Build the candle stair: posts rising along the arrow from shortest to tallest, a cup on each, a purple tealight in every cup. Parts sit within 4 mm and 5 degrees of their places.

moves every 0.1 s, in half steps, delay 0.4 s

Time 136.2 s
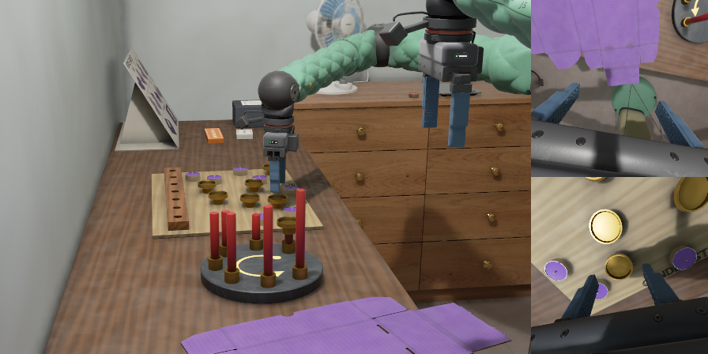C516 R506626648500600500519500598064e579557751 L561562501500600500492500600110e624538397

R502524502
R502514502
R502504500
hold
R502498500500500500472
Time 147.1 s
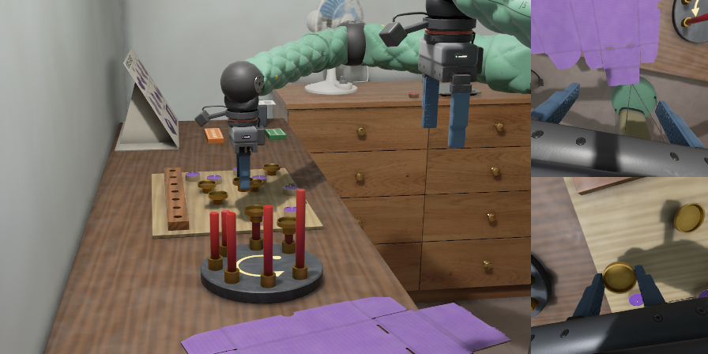C516 R486614617500600500485500599044e555552726 L561562501500600500492500600110e624538397

R492472404
R492474402
R492480402
R491486406
R492494418
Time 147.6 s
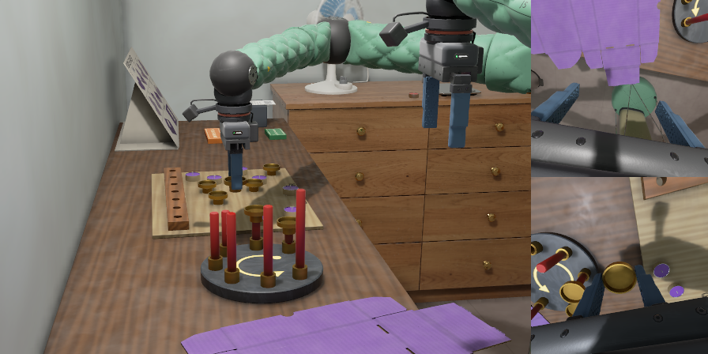C516 R484607592500600500485500599044e542547705 L561562501500600500492500600110e624537397

R497506450
R500514478
R500510496
R502500502
hold
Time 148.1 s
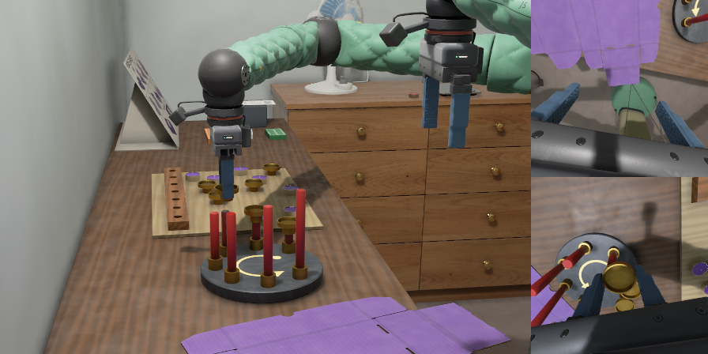C516 R481606569500600500485500599044e533547685 L561562501500600500492500600110e624537398

hold
hold
R500502502
R500506504
R502506504
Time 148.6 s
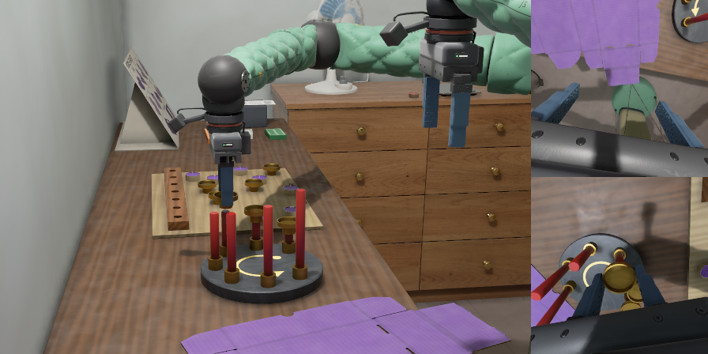C516 R481607568500600500485500599044e533548684 L561562501500600500492500600110e624537397

R502506504
R502506502
R502506502
R502506502
R502506502
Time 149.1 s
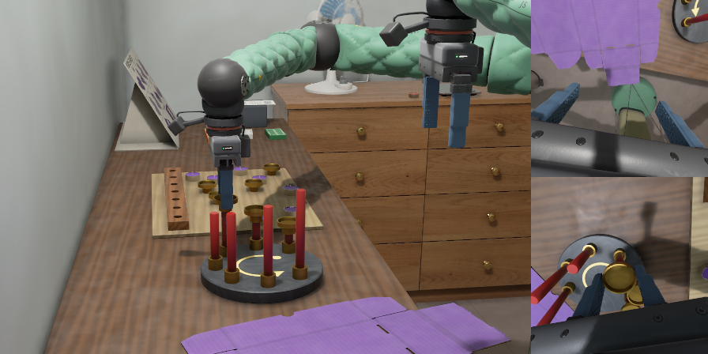C516 R481609569500600500485500599044e533549684 L561562501500600500492500600110e624537397

R502506502
R502506502e497504490
hold
hold
R502498502500500500520
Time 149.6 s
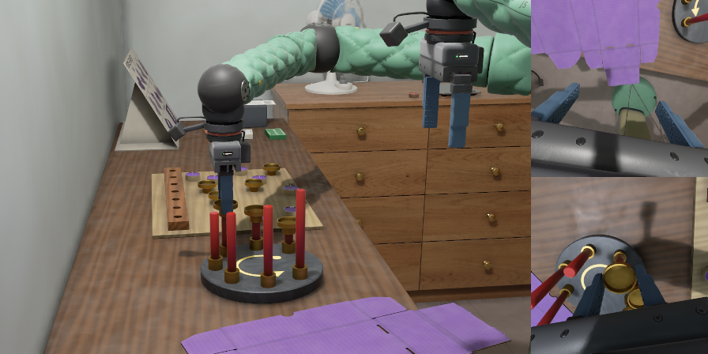C516 R481612569500600500485500599044e533550684 L561562501500600500492500600110e624537397

hold
hold
hold
R502494502
R502480502
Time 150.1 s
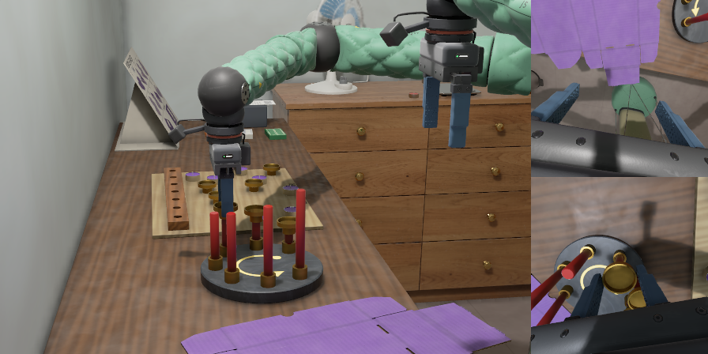C516 R481612569500600500485500599064e533550684 L561562501500600500492500600110e624537397

R502464504
R501458514
R499462530
R494476563
R491492591
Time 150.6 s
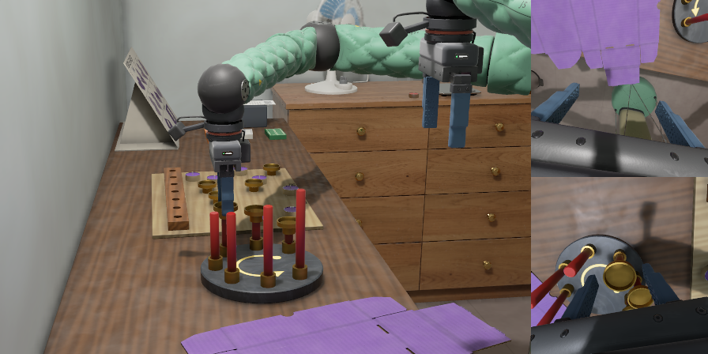C516 R481609569500600500485500599064e533548684 L561562501500600500492500600110e624537397

R491504607
R491510611e529512567
R491514609e533510569
R491518607
R491520605
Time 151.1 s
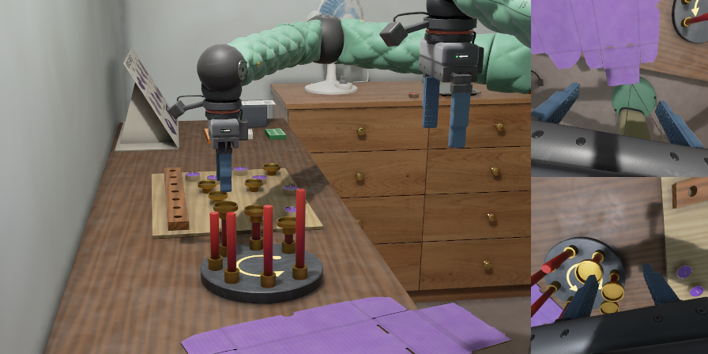C516 R479604587500600500485500599064e539547699 L561562501500600500492500600110e624537398

R489522608
R489522608
R491526607e537512552
R491530607
R491530605
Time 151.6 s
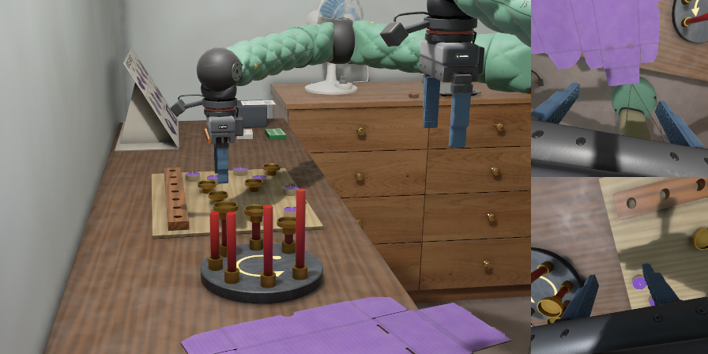C516 R476610617500600500485500599064e550550720 L561562501500600500492500600110e625537397

R492536601
R493538591
R495534565
R496526537
R499514514
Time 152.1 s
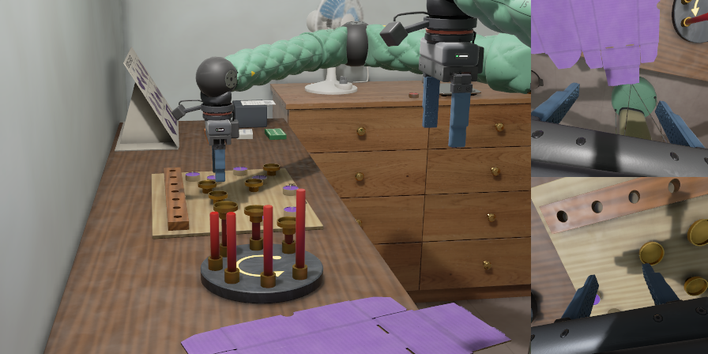C516 R473619646500600500485500599064e562555736 L561561501500600500492500600110e625537397

R502502504
hold
hold
hold
hold
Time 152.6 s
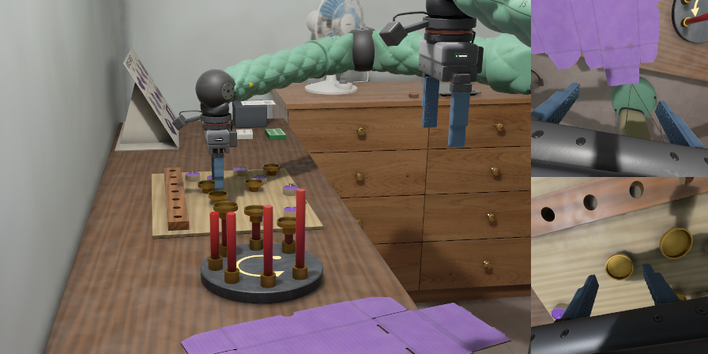C516 R472626656500600500485500599064e566558740 L561562501500600500492500600110e624537397

hold
R502496498
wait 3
R500506502
R500518502
R502528500
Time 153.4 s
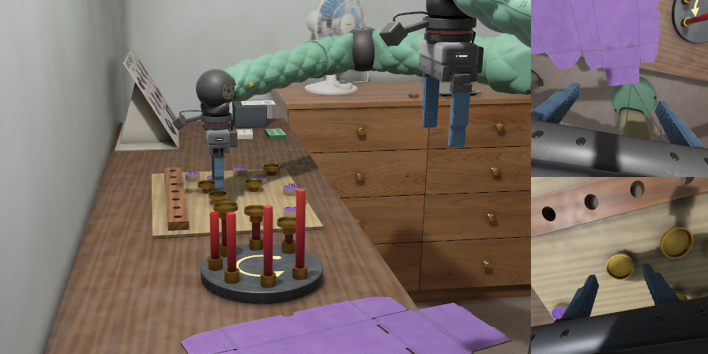C516 R472626655500600500485500599064e566557739 L561562501500600500492500600110e624537397

R502530500e491510491
R502526502
R502518502
R502510500
hold
hold
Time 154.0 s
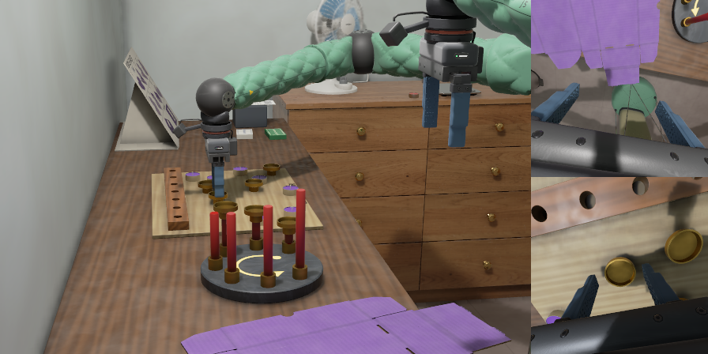C516 R472633655500600500485500599064e566559739 L561562501500600500492500600110e624538397

R502496502500500502472
hold
hold
R502498500
hold
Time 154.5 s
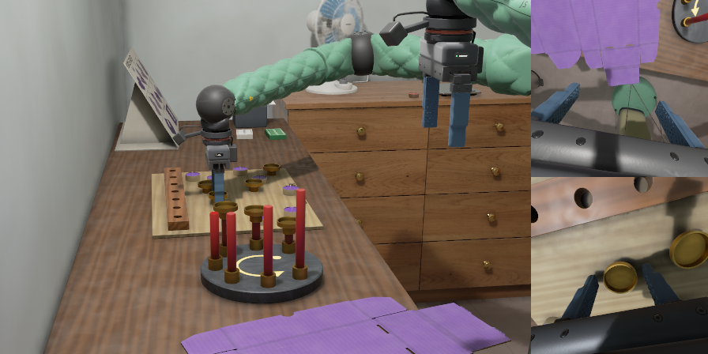C516 R472634655500600500485500599064e566560739 L561562501500600500492500600110e624538397

hold
R502496500
R502484500500500500490
R502470498
R502460480
R504456459
R505452433
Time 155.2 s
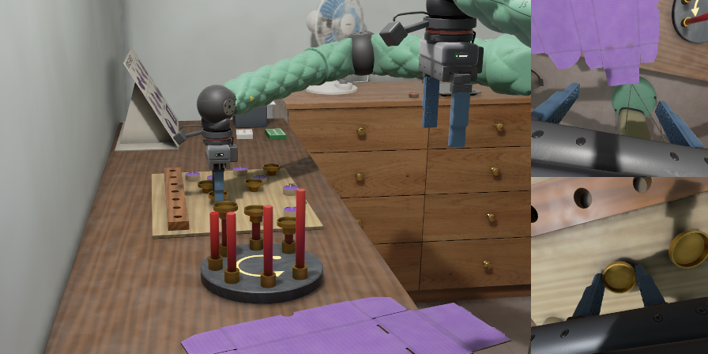C516 R472634655500600500485500599044e566560739 L561562501500600500492500600110e624538397

R505452415
R507456407e450484441
R508458405e449480437
R508460405
R507462407
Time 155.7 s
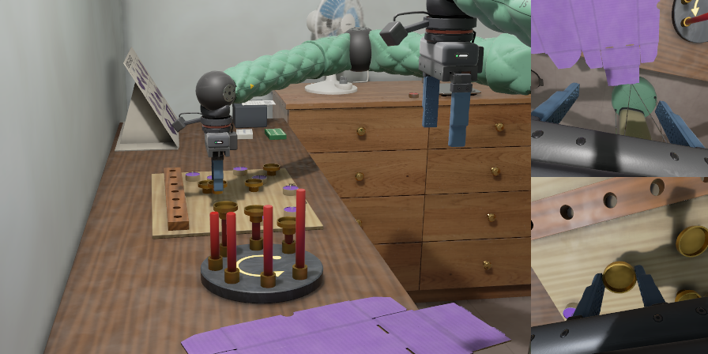C516 R472623644499600500485500599044e560556733 L561561501500600500492500600110e624538397

R506464405
R506466405
R508466403e456488424
R508468403e458484420
R508468403
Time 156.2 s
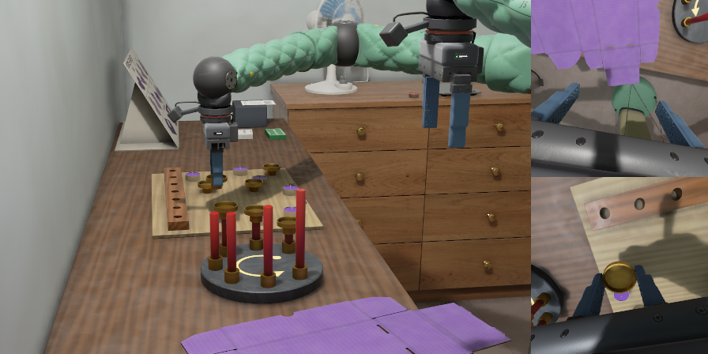C516 R473613618500600500485500599044e548551717 L561562501500600500492500600110e624537397

R508470403
R506472403
R506476403
R508478401
R508480401e472494406
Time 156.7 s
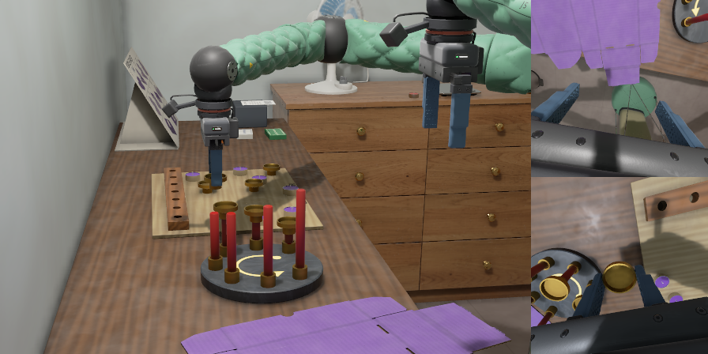C516 R475605590500600500485500599044e538546698 L561562501500600500492500600110e624538397

R509488407e477496410
R506498421
R503512453
R504516481
R502510498
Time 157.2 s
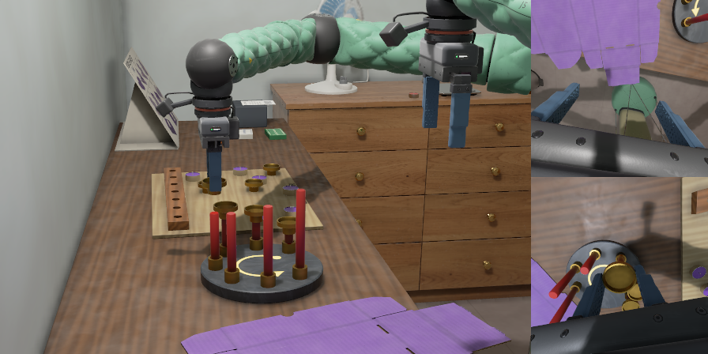C516 R476599562500600500485500599044e531543675 L561562501500600500492500600110e624537397

hold
hold
hold
R502500502
R502504502
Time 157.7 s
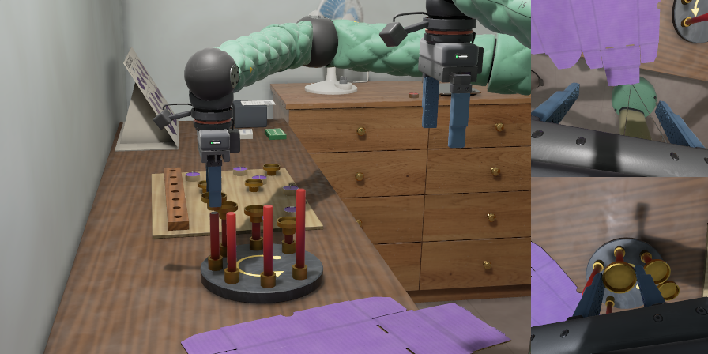C516 R477603553500600500485500599044e529545669 L561562501500600500492500600110e624537398

R502508504
R502508504
R502506502
R502506502
R502506502
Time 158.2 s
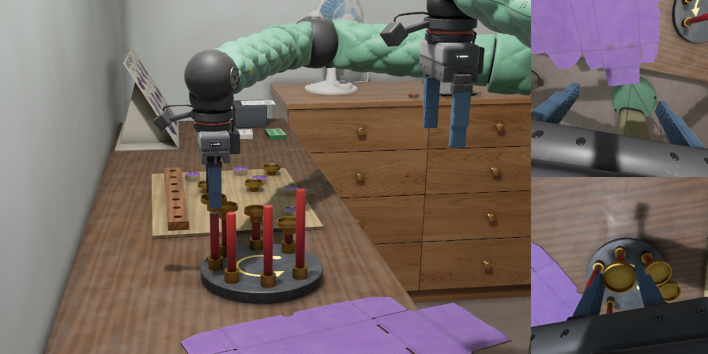C516 R477604553500600500485500599044e529546669 L561562501500600500492500600110e624537398

R502506502
R502506502
R502506502
R502504504
hold
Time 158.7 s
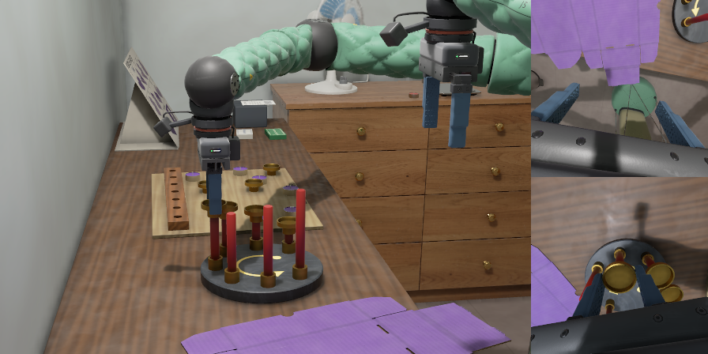C516 R477606553500600500485500599044e529547669 L561562501500600500492500600110e624537398

R502500502
hold
hold
hold
R502496502
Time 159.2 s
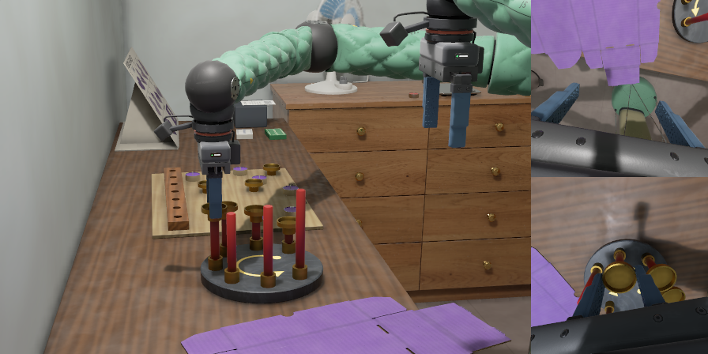C516 R477608553499600500485500599044e529548669 L561562501500600500492500600110e624537398

hold
hold
hold
R502498504500500500520
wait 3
R502490502
R502478502
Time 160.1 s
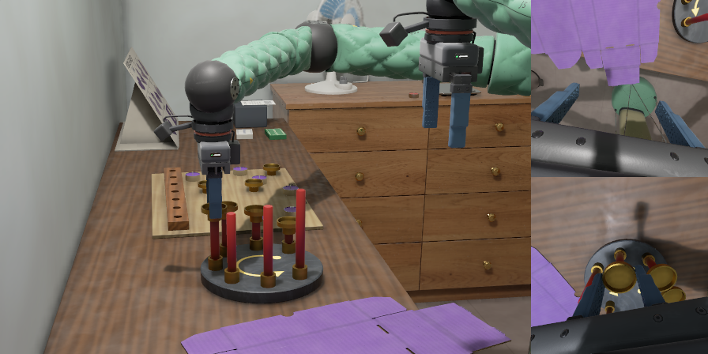C516 R477608553500600500485500599057e529548669 L561562501500600500492500600110e624537398

R502464504
R503456508
R504458524500498500500
R508474556
R511490585500496500500
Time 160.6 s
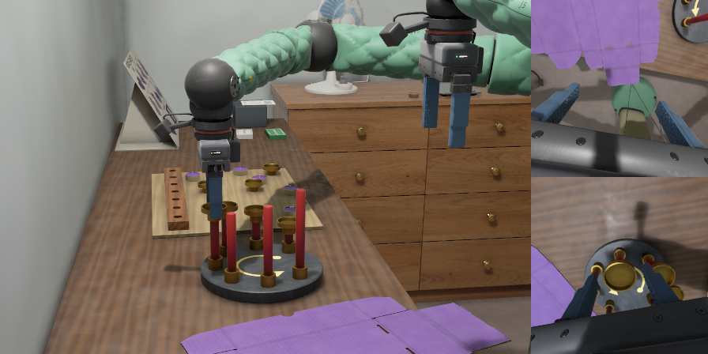C516 R477604553500600500485500599064e529546669 L561562501500600500492500600110e624537398

R512500603
R515506605498496498500
R515510605500496498500e528512582
R514512603500496500500e530508575
R515512605500496500500
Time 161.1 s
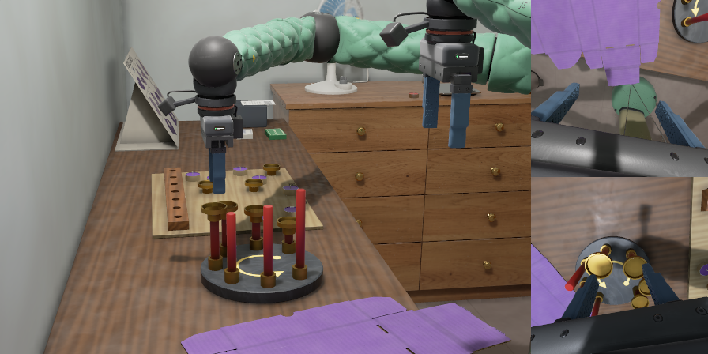C516 R478598567499600500483499599064e533544685 L561562501500600500492500600110e624537398

R515514605500496500500
R513516607502496500500
R513516607502496500500
R515518605500496498500
R515518605500496498500e547516568
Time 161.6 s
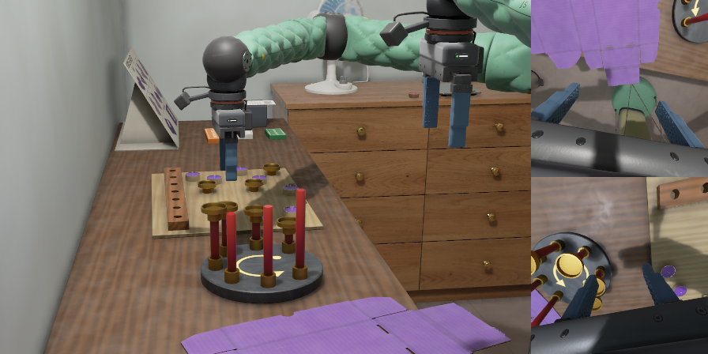C516 R482602595500600500479500598064e544547710 L561562501500600500492500600110e624537397

R514520603500496500500e549512563
R514520603500496500500e550514561
R513522605500496500500e552518559
R512522603500496500500e549516551
R513524605502496500500e554518553
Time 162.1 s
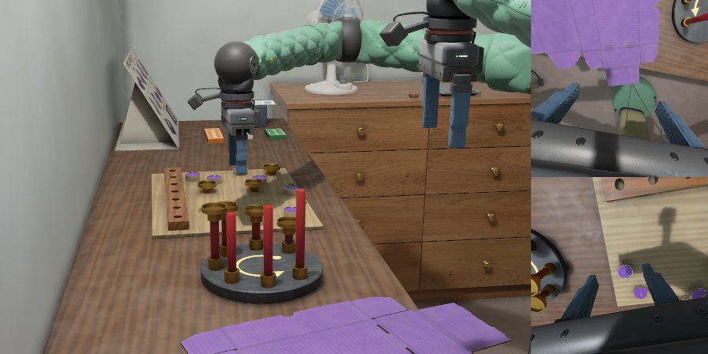C516 R485608624500600500475500597064e559550731 L561562501500600500492500600110e624538397

R512522601500496500500e551514545
R514526601500496500500
R514530601500496500500
R513528591500496500500
R512532579
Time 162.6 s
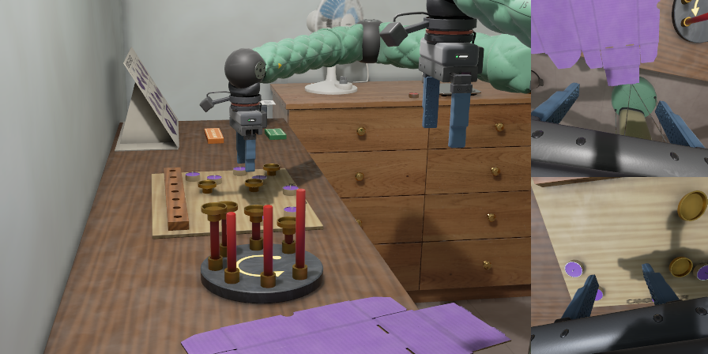C516 R489614653500600500472500596064e576553748 L561561501500600500492500600110e624538397

R507528554502498500500
R505518528
R503508510
hold
R502496498
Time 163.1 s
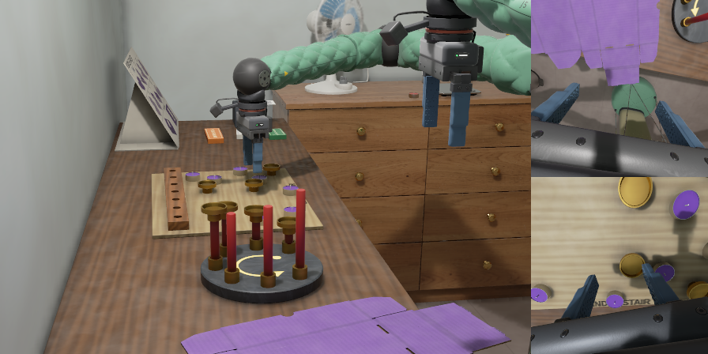C516 R492624678500600500468500595064e590558758 L561561502500600500492500600110e624538397

hold
hold
R502506500e489496493 Le494494501
R500518500
R502526500
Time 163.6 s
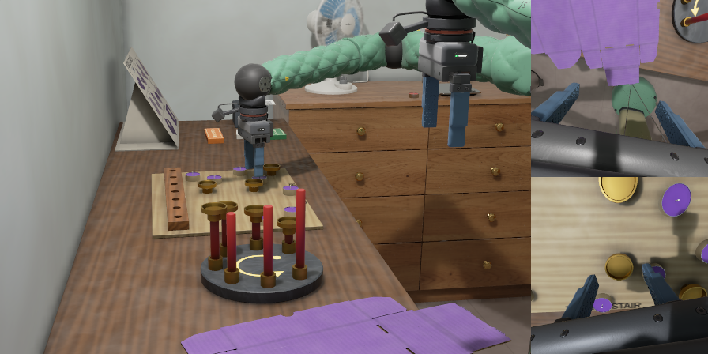C516 R492626680500600500468500595064e591559759 L561562502500600500492500600110e624538398

R502532500
R502524500
R502518500
R502508500
hold
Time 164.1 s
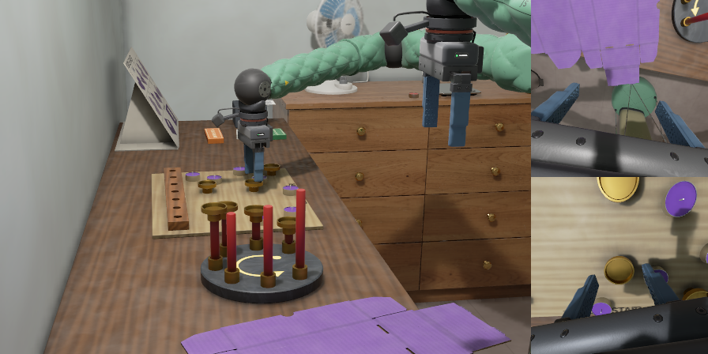C516 R492631680500600500468500595064e590559758 L561562502500600500492500600110e624537397

hold
R502496498500500500472
hold
hold
hold
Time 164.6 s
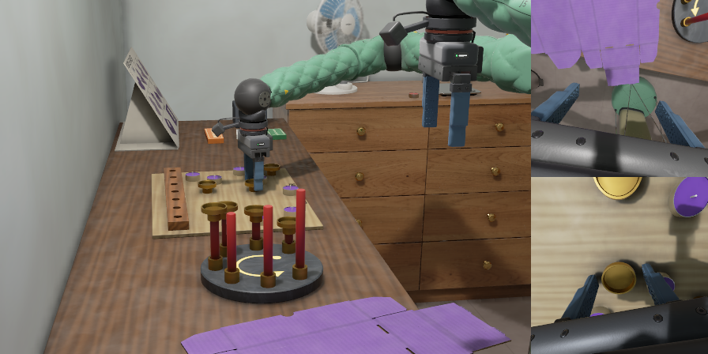C516 R492634680500600500468500595064e590560758 L561561502500600500492500600110e624537397

R502488500
R502474500
R501462494500500500490
R502456480
R500456456
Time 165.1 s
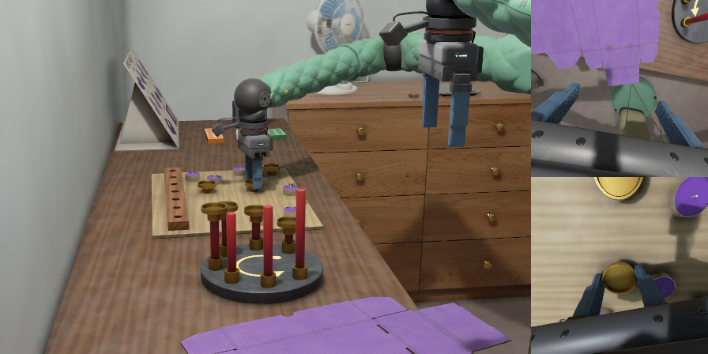C516 R492634680500600500468500595044e590560758 L561562502500600500492500600110e624537397

R499456426e450484465
R497460408e439486458
R496462398e432486449
R498466400
R500466400
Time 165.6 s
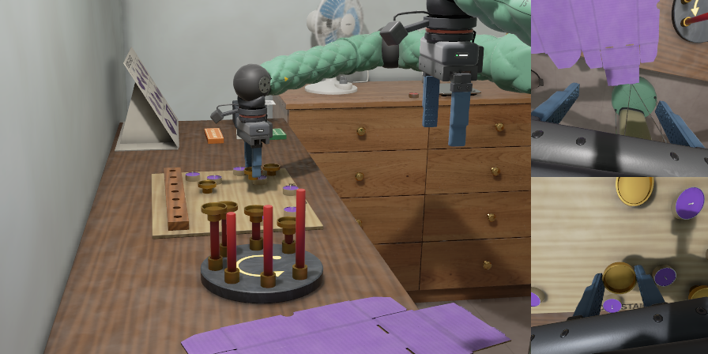C516 R491623671500600500468500595044e585557755 L561561502500600500492500600110e624538397

R498466400
R498470400e435486436
R498470400
R496470400
R496472400
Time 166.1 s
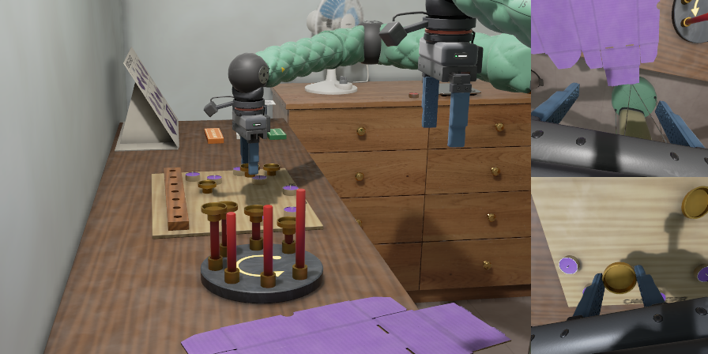C516 R490614642500600500468500595044e568553741 L561562501500600500492500600110e624537397

R498474400
R498474398e444486419
R498474398
R498474398
R498478400
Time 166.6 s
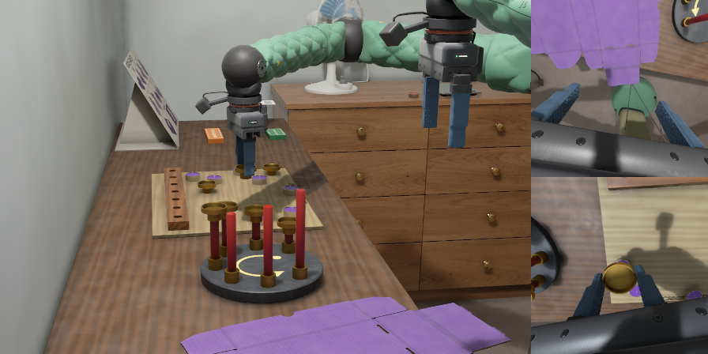C516 R488607614501600501468500595044e552550723 L561562501500600500492500600110e624538397

R496476398498500502500
R496476400e461490410
R498476398
R498478398
R498482400
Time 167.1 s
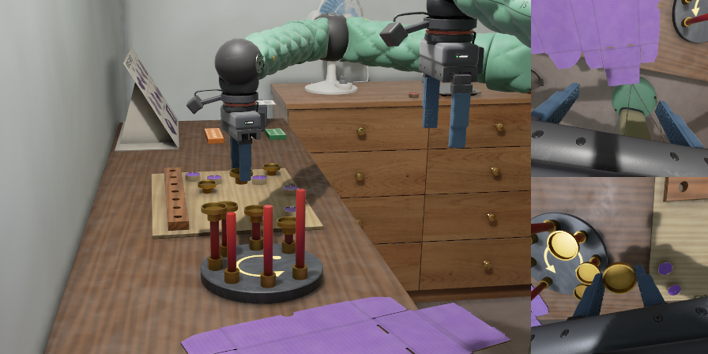C516 R487601585500600500468500595044e539546700 L561562501500600500492500600110e624537397

R498484398
R498488402
R498492406e482498399
R499500428
R500508458
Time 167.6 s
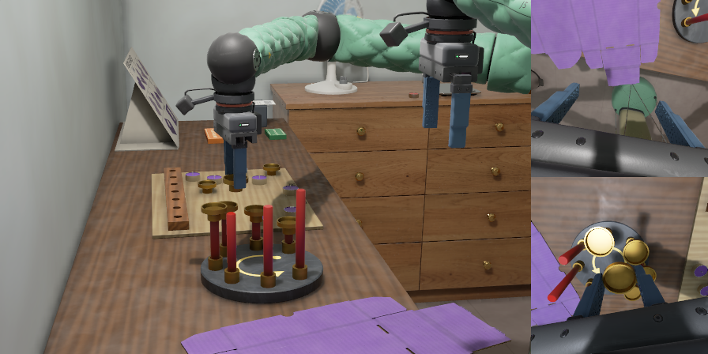C516 R485596556500600500468500595044e531543675 L561562501500600500492500600110e624537397

R501512486
hold
hold
hold
hold
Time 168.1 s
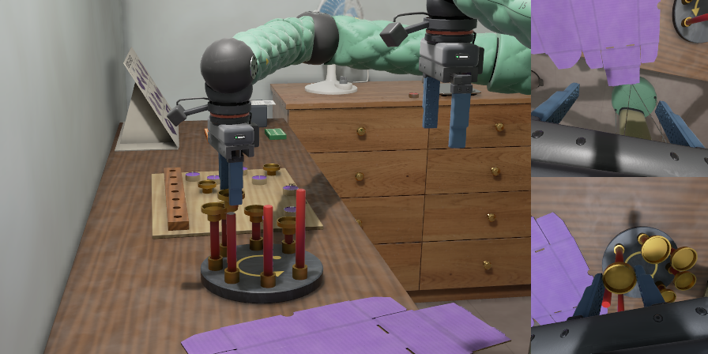C516 R485598539500600500468500595044e528542659 L561562501500600500492500600110e624537398

hold
hold
R503498506
hold
hold
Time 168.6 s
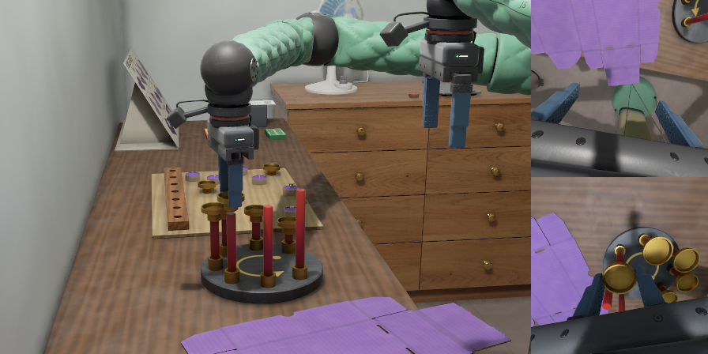C516 R485598539500600500468500595044e528543659 L561562501500600500492500600110e624537398

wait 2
R500500502
R500506502
R502508502
R502506502
R502504504
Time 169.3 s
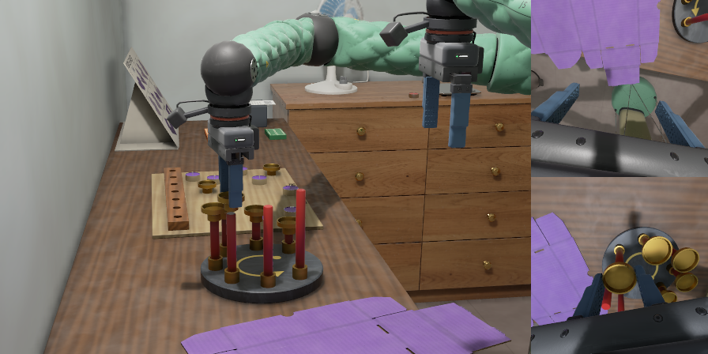C516 R485598540500600500468500595044e528543659 L561562501500600500492500600110e624537398

R502504504
R502506502
R502506502
R502506502
R502504502
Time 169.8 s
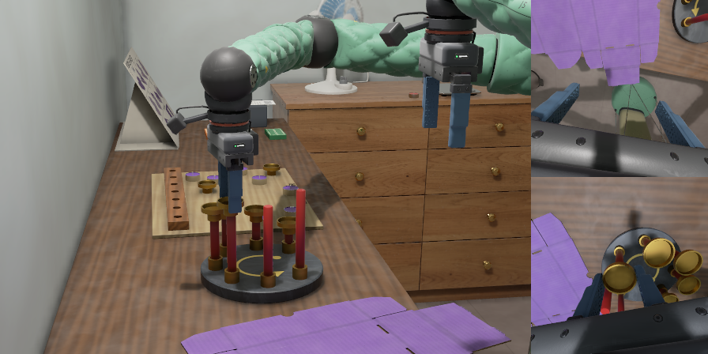C516 R485601540500600500468500595044e528544659 L561562501500600500492500600110e624537398

R502502502
hold
hold
R502498502500500500520
hold
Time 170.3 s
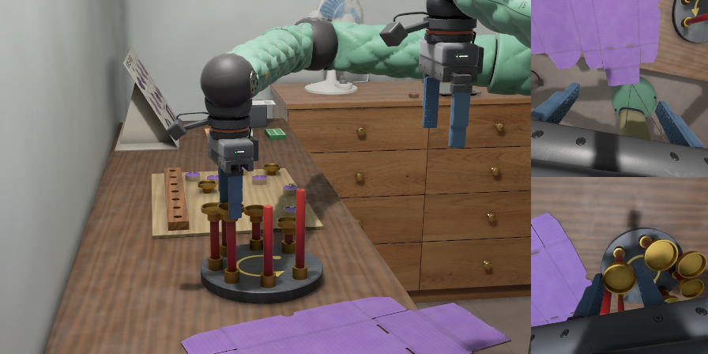C516 R485603540500600500468500595044e528545659 L561562501500600500492500600110e624537398

hold
hold
R502488502
R502474502
R501462508
R500460516
